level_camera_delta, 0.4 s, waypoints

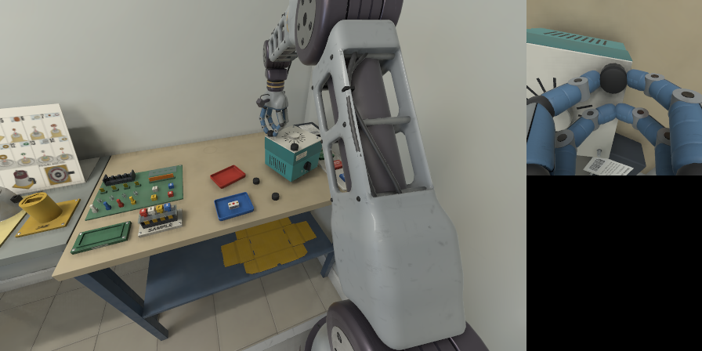R 41 332 698, 0 100 0, -77 0 64, 22, tips 18 -19 146, 18 19 146, -18 6 142, -18 -5 142. Base. Head -19 39. Camera 503, 0 63 78, 100 0 0

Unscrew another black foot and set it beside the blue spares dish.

R484498504501394500485t500518493i500475490m500489495r500511494 B500500500
